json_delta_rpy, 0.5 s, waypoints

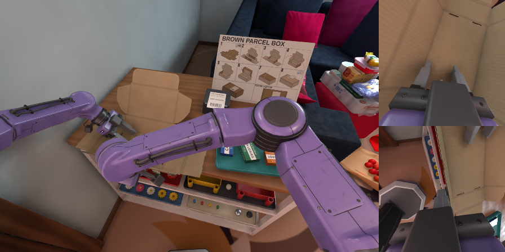R 399 147 859, 35 2 -94, 90 -30 33, 0. L 574 225 821, -9 -58 -81, -99 15 0, 53. Base. Head -2 48. Camera 126 -5 1380, 67 -3 -74, -4 -100 0

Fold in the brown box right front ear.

{"right": {"position": {"x": -31.1, "y": -91.3, "z": -21.9}, "rotation": {"roll": 19.3, "pitch": 15.1, "yaw": -24.1}}, "left": {"position": {"x": -0.9, "y": 2.2, "z": -10.8}, "rotation": {"roll": 0.6, "pitch": 0.1, "yaw": -0.1}}, "head": {"pan": -0.1, "tilt": 0.0}}
